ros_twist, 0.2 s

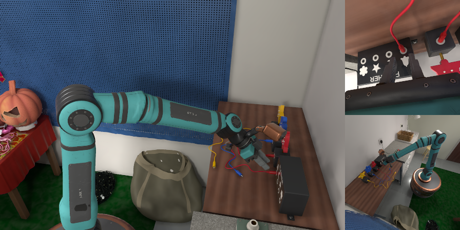R 810 -5 83, 62 -37 -69, 52 86 1, 29. Base. Camera 287 -709 873, 18 81 -56, 97 -23 -3

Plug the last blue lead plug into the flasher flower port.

twist: {linear: {x: -0.092, y: 0.058, z: 0.000}, angular: {x: -0.03, y: 0.01, z: -0.64}}
gripper: {position: 0.029}
cmd_vel: {linear: {x: 0.000, y: 0.000}, angular: {z: 0.00}}
